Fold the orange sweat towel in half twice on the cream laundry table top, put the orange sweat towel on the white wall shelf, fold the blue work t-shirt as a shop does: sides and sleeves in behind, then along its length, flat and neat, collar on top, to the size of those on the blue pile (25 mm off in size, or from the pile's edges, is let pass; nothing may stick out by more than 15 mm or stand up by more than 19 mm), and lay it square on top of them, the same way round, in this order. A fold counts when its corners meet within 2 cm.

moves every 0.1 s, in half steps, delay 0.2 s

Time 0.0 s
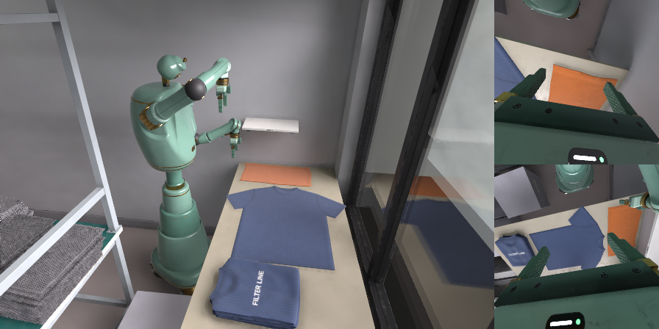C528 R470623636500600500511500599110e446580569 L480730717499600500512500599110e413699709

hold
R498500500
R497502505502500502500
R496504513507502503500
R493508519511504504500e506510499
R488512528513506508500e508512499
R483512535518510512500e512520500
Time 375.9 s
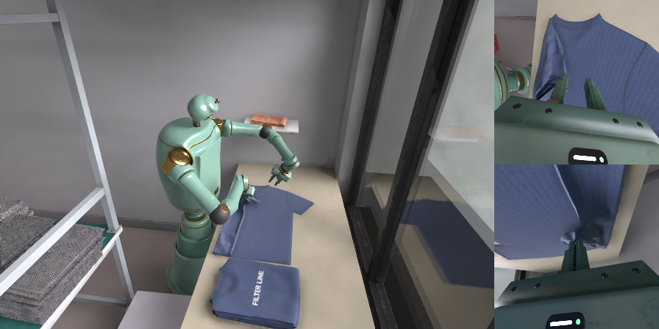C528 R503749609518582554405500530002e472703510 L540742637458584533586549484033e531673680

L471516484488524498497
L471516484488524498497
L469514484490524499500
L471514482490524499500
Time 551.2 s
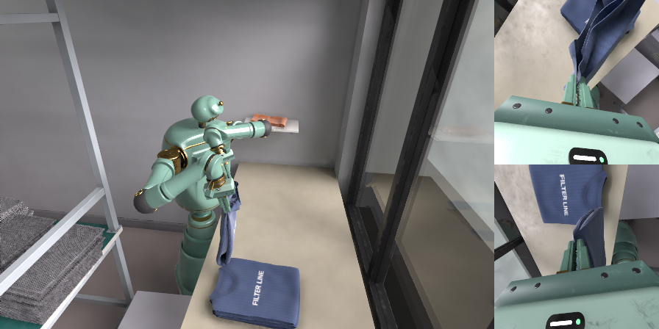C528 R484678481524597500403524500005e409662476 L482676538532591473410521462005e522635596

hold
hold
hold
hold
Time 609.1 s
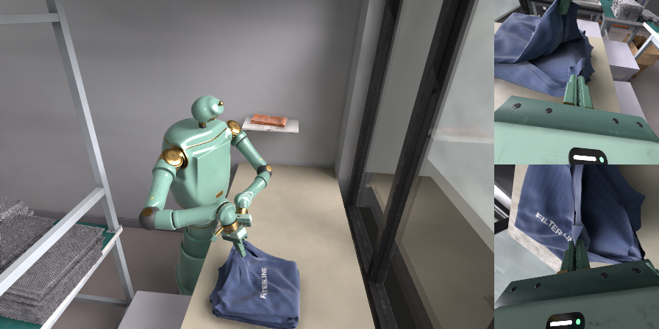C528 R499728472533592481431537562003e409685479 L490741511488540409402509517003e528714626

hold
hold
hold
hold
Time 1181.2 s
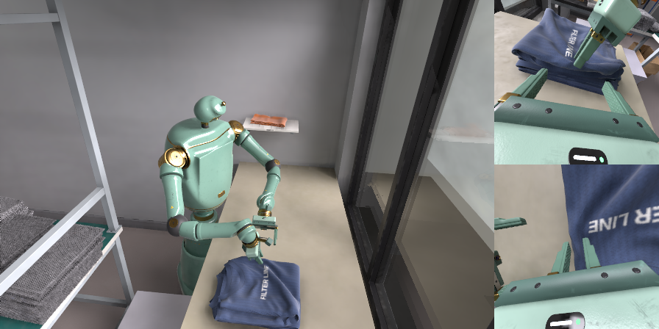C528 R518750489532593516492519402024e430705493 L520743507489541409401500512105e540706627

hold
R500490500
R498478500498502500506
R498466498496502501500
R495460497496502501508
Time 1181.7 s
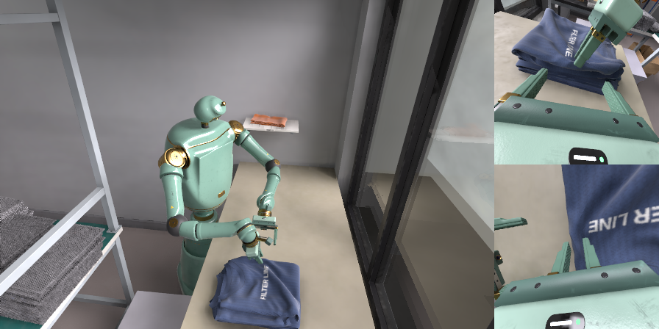C528 R519749489532593515492519402026e430704492 L520743507489541409401500512105e540706627

R493454493494502501500
R493452491494502499512
R492452487
R487452482498500498512
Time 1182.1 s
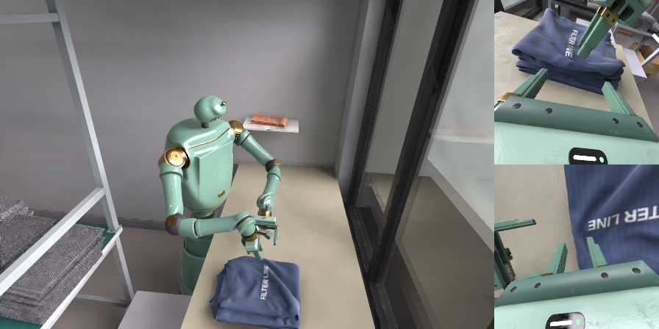C528 R518740488532594511490515402050e429700489 L520743507489541409401500512105e540706627

R484454476497500496500
R482456470497500496511
R481458464497500496500
R478460459497502496512
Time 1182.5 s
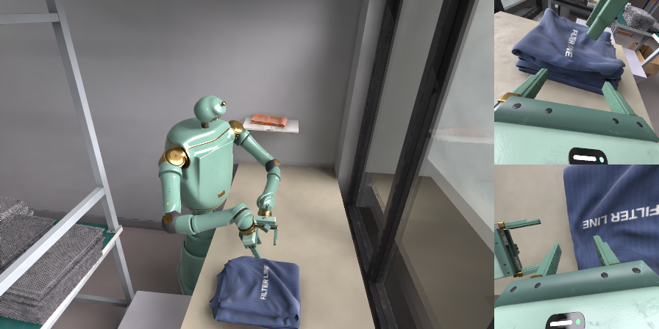C528 R514729482535593509490513401073e425695486 L520743507489541409401500512105e540706627

R475464455497502496500
R473468453497500496510
R473472453497500496500
R478478457497500496504
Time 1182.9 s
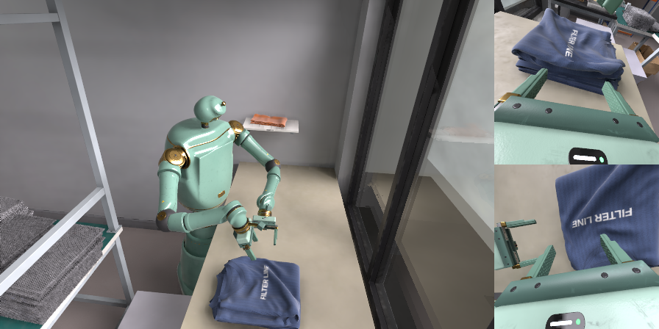C528 R509721472538592506490511401095e421691484 L520743507489541409401500512105e540706627

R481484466
R486488476
R492492487498502500500
hold
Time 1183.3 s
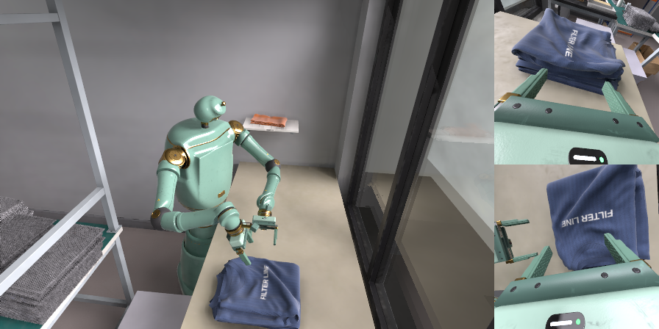C528 R505718465539592506490510401099e418688483 L520743507489541409401500512105e540706627

hold
hold
R496500499504502497500
R493500493505506495496
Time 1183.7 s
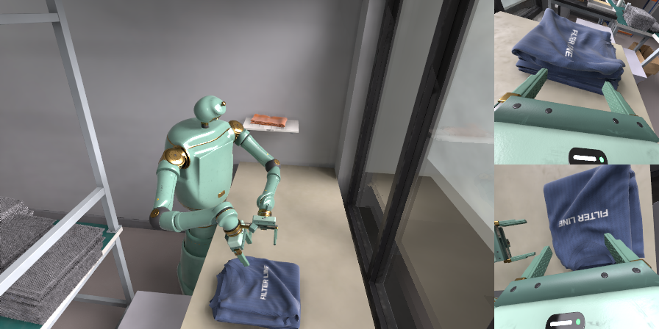C528 R505717464539592505489510401099e417688482 L520743507489541409401500512105e540706627

R486498488509512493500
R482498486513516492496
R477500483515518490500
R477500481516520488497
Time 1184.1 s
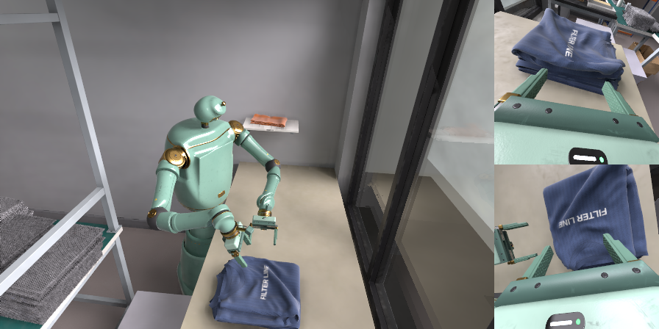C528 R502717462544590508482517403091e413688482 L520743507489541409401500512105e540706627

R475500481518522487500
R473502482519522489496
R473504484517522489500
R475506483516522488496
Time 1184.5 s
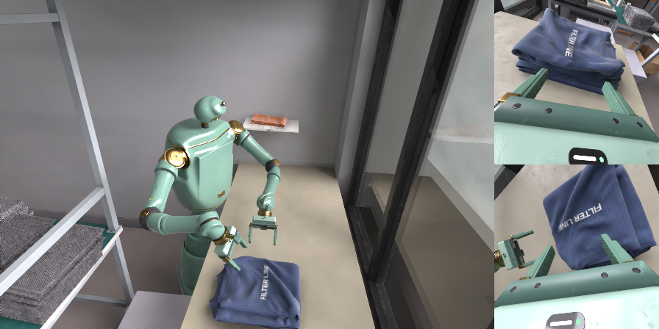C528 R497718458553584511469532410084e405689483 L520743507489541409401500512105e540706627

R476506485518522487500
R474506486518522487497
R474506486518522487500
R472508488516522488496
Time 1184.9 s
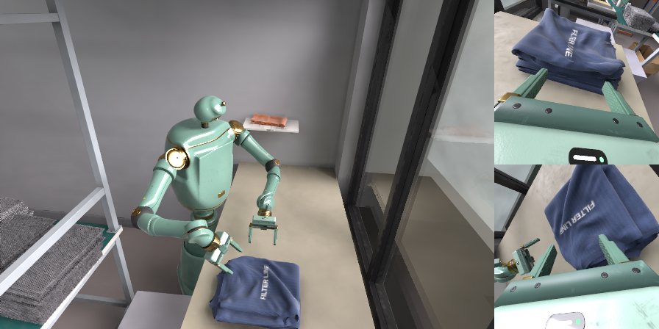C528 R491719454563577512458546422077e396689485 L520743507489541409401500512105e540706627

R472510490516522488500
R474510490518522487497
R475510492518522487500
R473512492519522489496
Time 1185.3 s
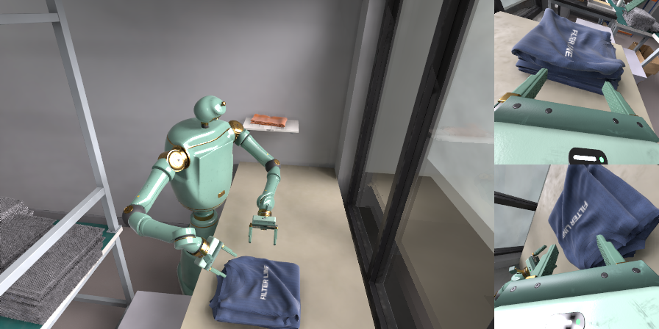C528 R486721451571569511451560437070e387688487 L520743507489541409401500512105e540706627

R473514492517522489500
R473514494516522488496
R473516496518522487500
R473516498518522487497
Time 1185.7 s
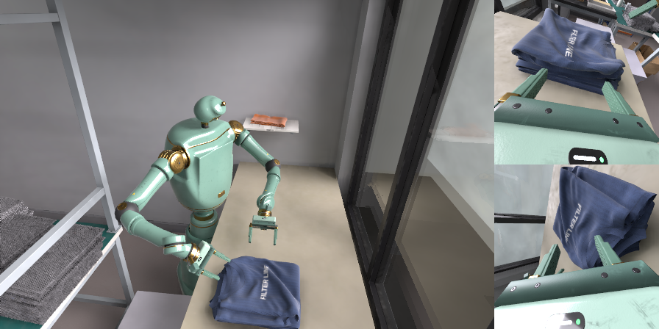C528 R480724450579561506448572454062e379686490 L520743507489541409401500512105e540706627

R473516498518522487500
R473518498518522487496
R472520500518522487500
R472520500517522489497
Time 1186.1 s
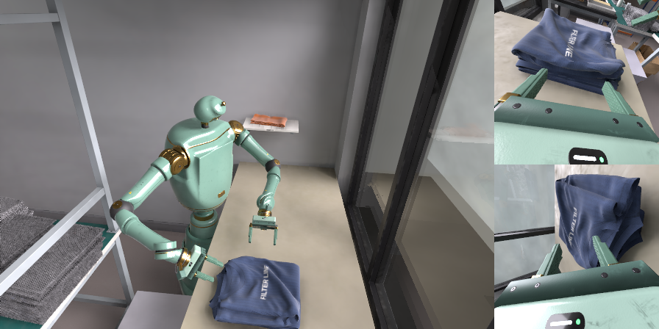C528 R474728449585553501449582474055e373688495 L520743507489541409401500512105e540706627

R472526502515520490500
R470534502515518490496
R470546502513516490500e490556544
R470556504513516492497e497562549
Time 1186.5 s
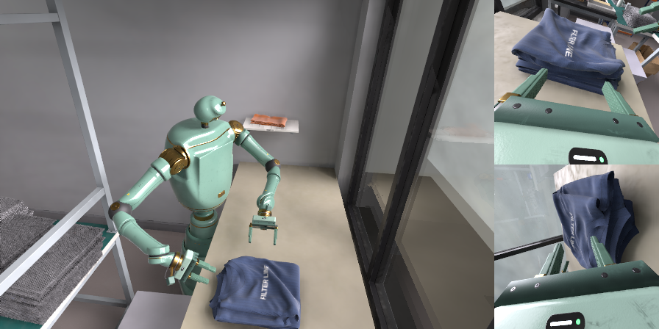C528 R467734449588546493453588492048e368695502 L520743507489541409401500512105e540706627

R473558506511514492500e500554544
R477552505509512493500
R482540503507510495500
R488526504506506497500e505526521
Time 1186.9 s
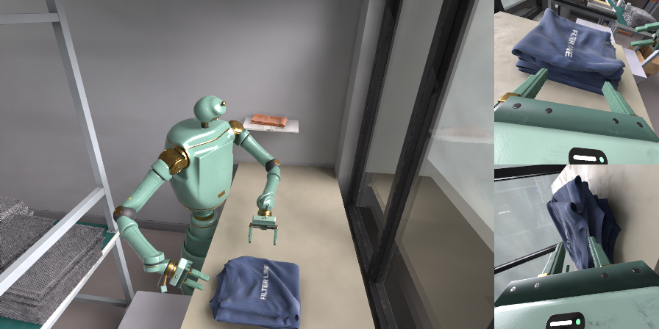C528 R461746450590542487459591504045e368707512 L520743507489541409401500512105e540706627

R494514503
hold
R500500500500502500500
hold
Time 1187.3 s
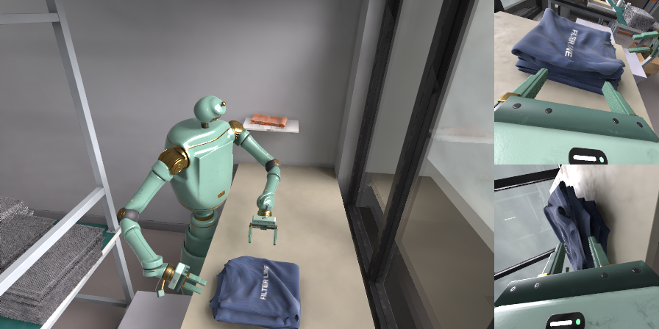C528 R460750451590541486460591507045e368711515 L520743507489541409401500512105e540706627

R498498502500500500500
R498498500500500500497
R499500494500500502500
R502500486500500502497
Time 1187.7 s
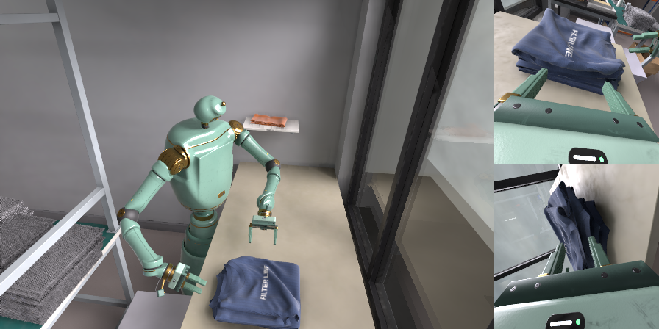C528 R460750451590541485460591508042e368711515 L520743507489541409401500512105e540706627

R503500477501500504500
R504500469501500504496
R505500465501500506500
R507500465501500506496
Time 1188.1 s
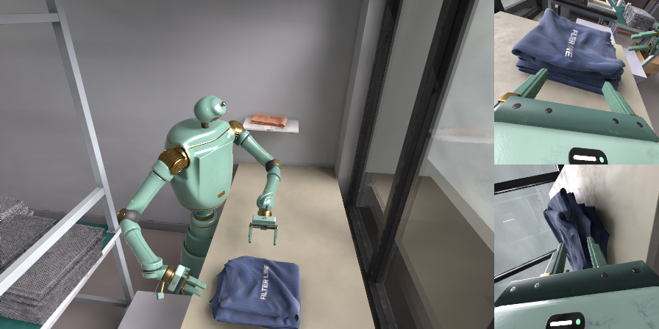C528 R460750446589543486458590508035e371710511 L520743507489541409401500512105e540706627

R509500464501500506500
R511502466501500508496
R514504470501500508500
R516504473501500508496
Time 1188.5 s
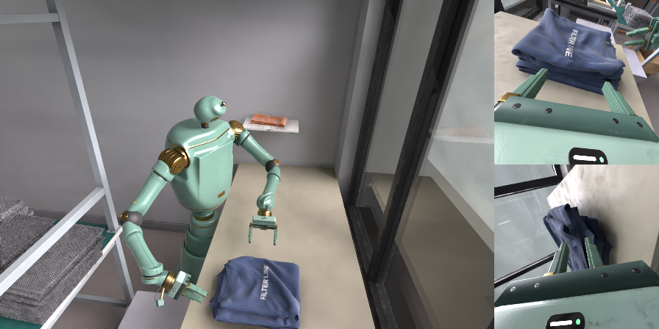C528 R463751438587547487454588509027e377708505 L520743507489541409401500512105e540706627

R517504477501500508500
R517502479501502506500
R520504483501502504500
R522508485499500504497
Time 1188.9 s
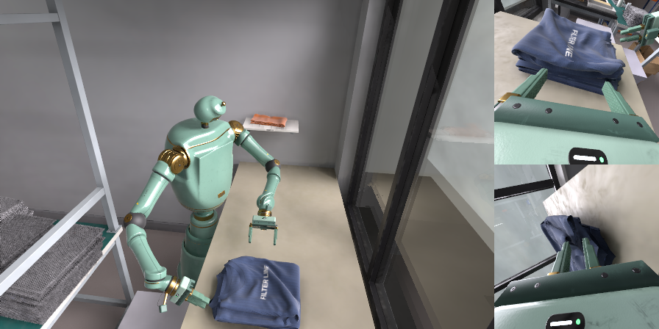C528 R466752433585552487449586510023e383707500 L520743507489541409401500512105e540706627

R523510489
R521510493
R518508495
R514506496
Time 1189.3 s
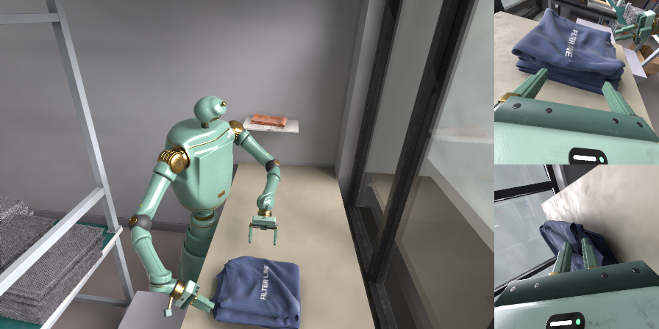C528 R472754430584553487448585509020e389708498 L520743507489541409401500512105e540706627

hold
hold
hold
hold
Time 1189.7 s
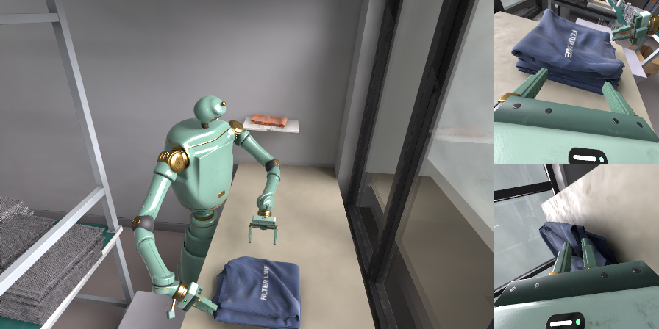C528 R473755429584553487448585509020e391709497 L520743507489541409401500512105e540706627

R502502500
R501502496
R501500494
R503500492
R505500491
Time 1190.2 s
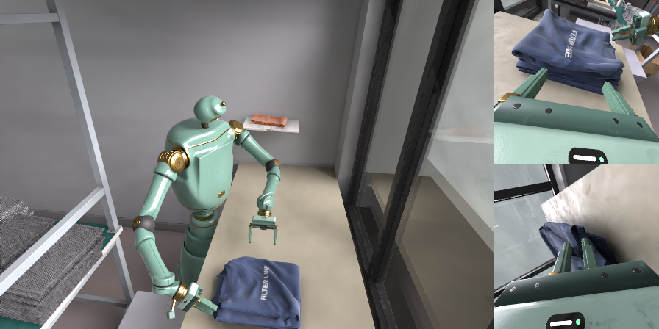C528 R473755429584553487448585509020e392709497 L520743507489541409401500512105e540706627

R505502491
R507500493
R508500497
R510500499
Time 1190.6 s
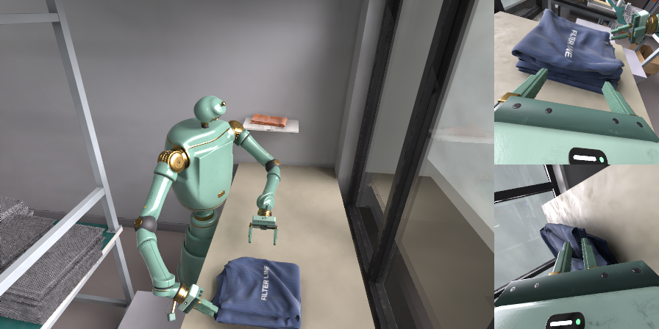C528 R474755427584553487448585509020e395709496 L520743507489541409401500512105e540706627

R510500499
R510500501
R512500500
R512500498
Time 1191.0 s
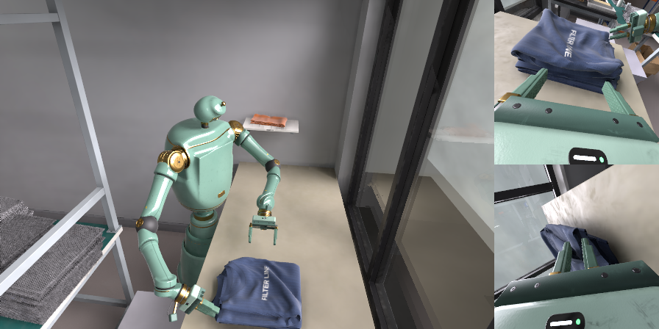C528 R476755427584553487448585509020e396709496 L520743507489541409401500512105e540706627

R510500499
R506496501
R506494501
R504494499
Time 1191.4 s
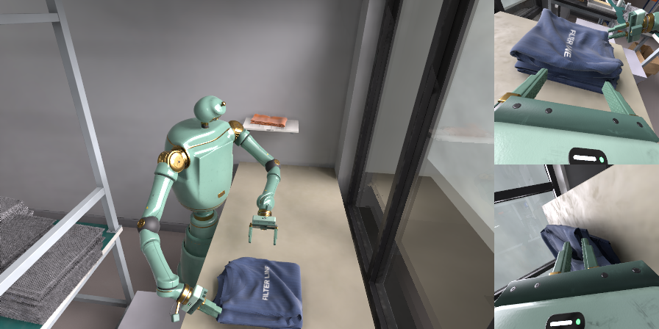C528 R478755427584553487448585509020e398709495 L520743507489541409401500512105e540706627

R502494500
hold
hold
hold
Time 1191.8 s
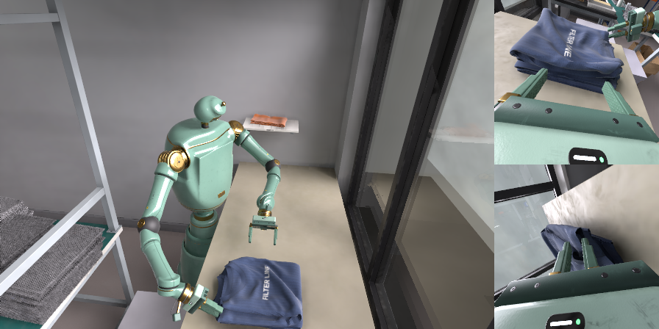C528 R478754426584553487448585509020e398709495 L520743507489541409401500512105e540706627

R498496500501502504500e493488493
R498494498501502508500
R496490499502502514500
R496488501501502520504
R496488501502502526500
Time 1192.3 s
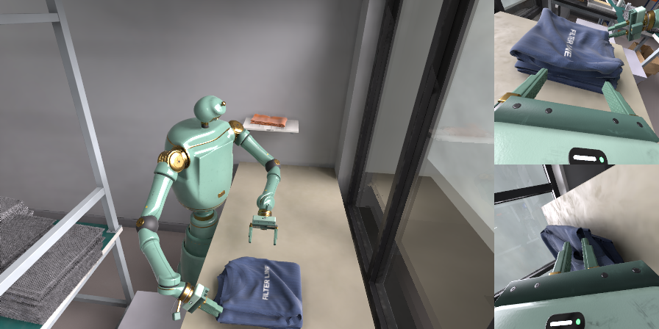C528 R478753426581557486444582511020e396705493 L520743507489541409401500512105e540706627

R494490501502502530504
R494492499502502530500
R494494499502502530500
R496498501504502530500
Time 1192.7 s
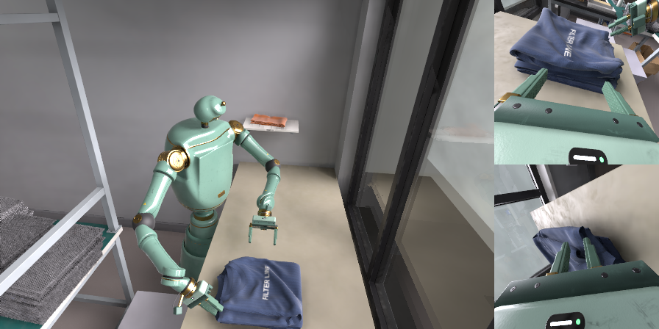C528 R477751426568572486429570513026e396698489 L520743507489541409401500512105e540706627

R500500502504502530500
R504500499502502530500
R508500499502500530503
R508500499502500530500
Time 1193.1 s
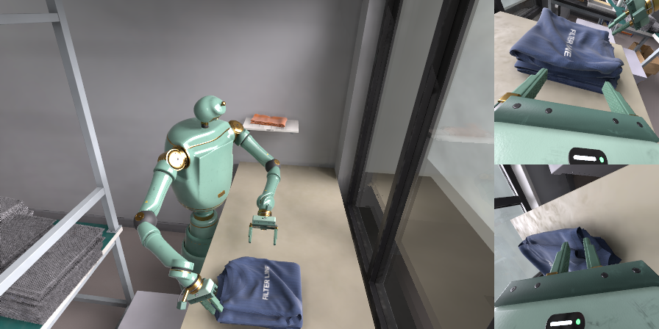C528 R477751426550585487416552515026e402695486 L520743507489541409401500512105e540706627

R510500501502500530500
R510500501504502530500
R508500499504502530500
R506500499502500530500
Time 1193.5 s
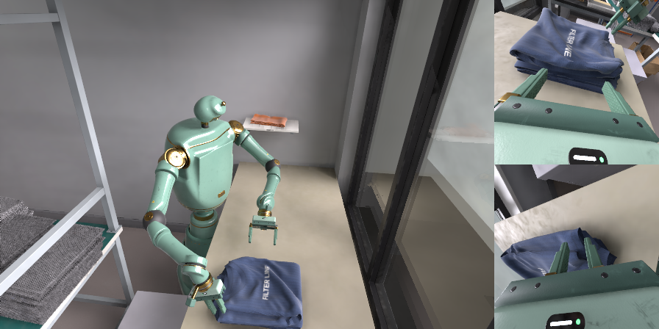C528 R479751425530595488407532516029e415693484 L520743507489541409401500512105e540706627

R504500501502500528500
R500502502501500524500
R498506500501500518500
R498514500
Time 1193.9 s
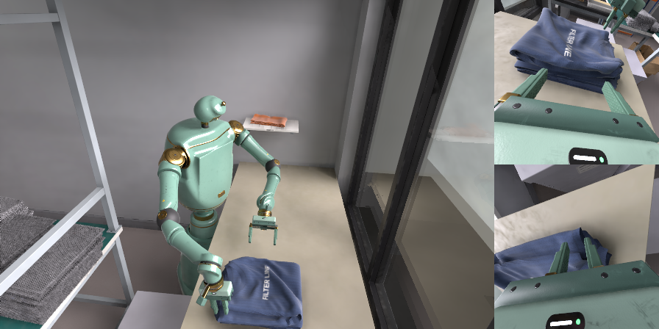C528 R480751425510599491402511517029e428690484 L520743507489541409401500512105e540706627

R498522502
R498522502
R500514500
R500506500
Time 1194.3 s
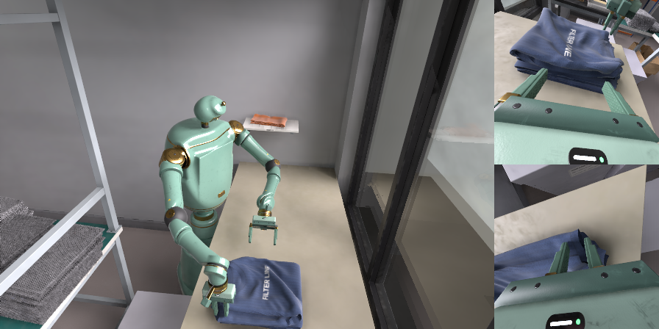C528 R479755425504600491402505517029e432690485 L520743507489541409401500512105e540706627

hold
hold
hold
R500500500500500500496
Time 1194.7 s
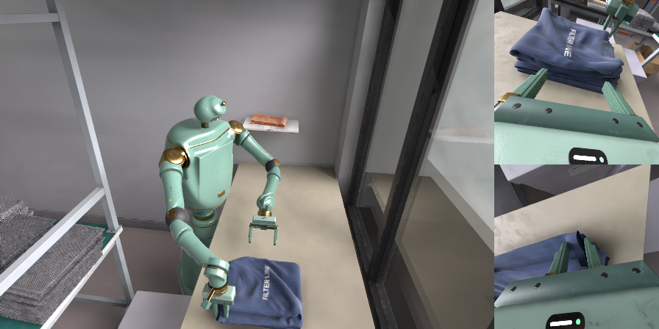C528 R479756425504599491402505517029e432690486 L520743507489541409401500512105e540706627

hold
hold
R498498502500500500494
hold
hold
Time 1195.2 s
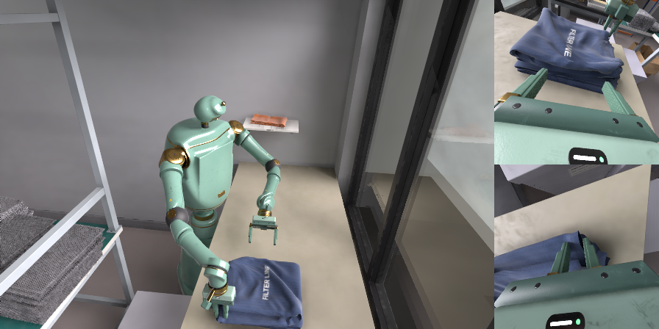C528 R479756425504600491402505517019e432690486 L520743507489541409401500512105e540706627

R500500500500500500495
hold
R498498500
R498498500500500500495
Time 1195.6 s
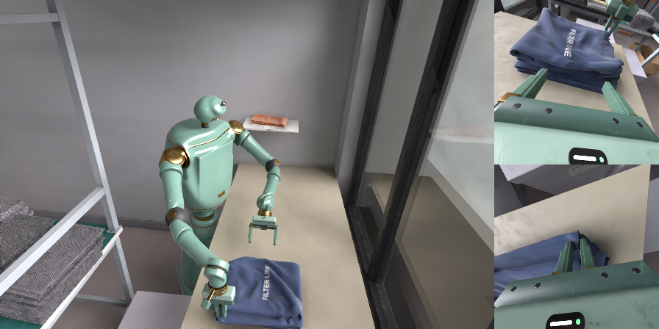C528 R479756425504600491402505517014e432690486 L520743507489541409401500512105e540706627

hold
hold
R498498502500500500497
hold
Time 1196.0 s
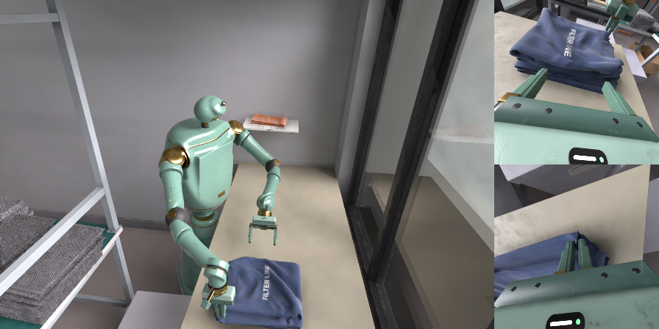C528 R479756425504600491402505517009e432690486 L520743507489541409401500512105e540706627

R498500500500500500505
R498500500500500500495
hold
hold
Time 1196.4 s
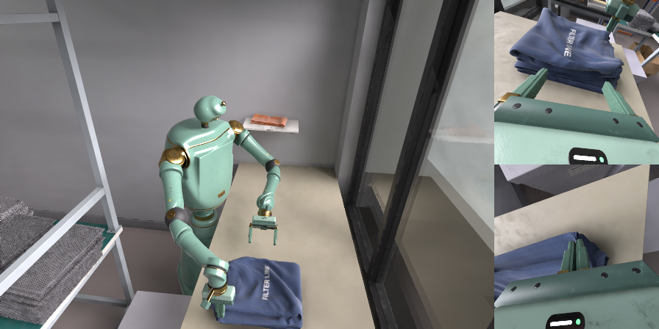C528 R479756425504600491402505518005e432690486 L520743507489541409401500512105e540706627

hold
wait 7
R498498502
R499496504
R499494506
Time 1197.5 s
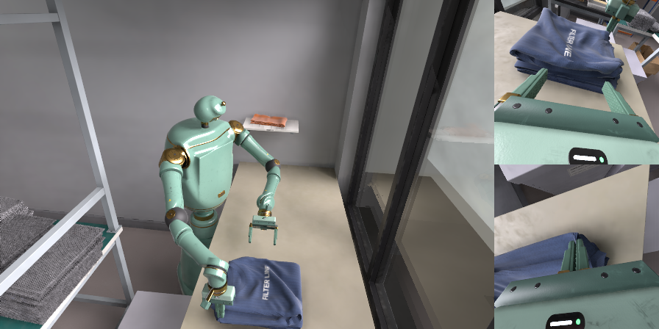C528 R479756425504600491402505517002e431691486 L520743507489541409401500512105e540706627

R499494506
R499494506
R501492506
R501492504
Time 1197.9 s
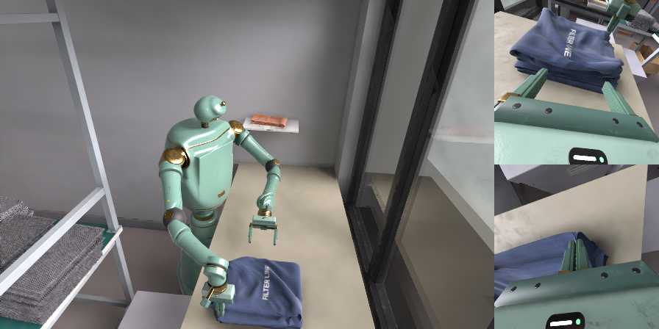C528 R479755426504600491402505517002e429691485 L520743507489541409401500512105e540706627

R501494504
hold
hold
hold
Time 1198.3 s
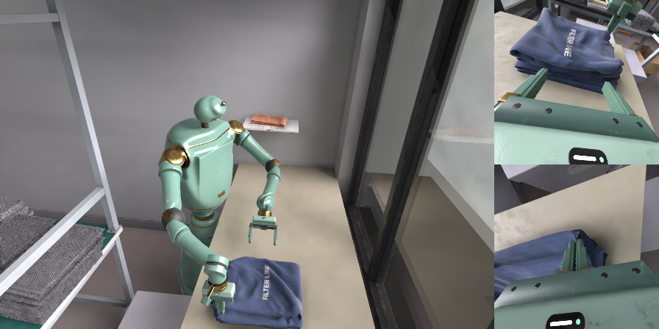C528 R479754427504600491402505517002e428691485 L520743507489541409401500512105e540706627

R500498502499500496500
R498498502499500494500
R498500500499500490500
R498500502498500484500
R498498502497500480500
